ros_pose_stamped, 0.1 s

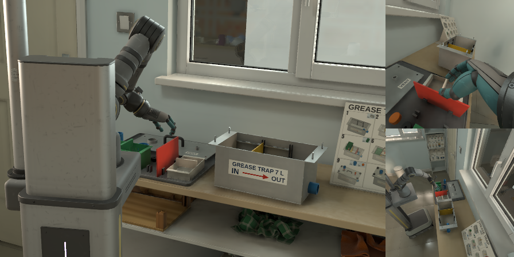R 481 -128 159, 54 -21 -82, -31 -95 4, 28, tips 13 19 104, 17 59 105, 4 60 105. Base. Camera -1311 -408 692, 96 10 -28, 11 -99 3
pose: {position: {x: 0.4811, y: -0.1279, z: 0.1588}, orientation: {x: 0.942, y: -0.146, z: 0.295, w: 0.064}}
gripper: {position: 0.0276}
thumb: {thumb_x: 0.0129, thumb_y: 0.0192, thumb_z: 0.1043}
index: {index_x: 0.0173, index_y: 0.0592, index_z: 0.1050}
middle: {middle_x: 0.0038, middle_y: 0.0596, middle_z: 0.1052}
base: {forward: 0.0000, left: 0.0000, turn_left: 0.000}

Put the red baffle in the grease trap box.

pose: {position: {x: 0.4825, y: -0.1284, z: 0.1532}, orientation: {x: 0.943, y: -0.144, z: 0.293, w: 0.064}}
gripper: {position: 0.0278}
thumb: {thumb_x: 0.0130, thumb_y: 0.0191, thumb_z: 0.1043}
index: {index_x: 0.0173, index_y: 0.0592, index_z: 0.1049}
middle: {middle_x: 0.0039, middle_y: 0.0601, middle_z: 0.1045}
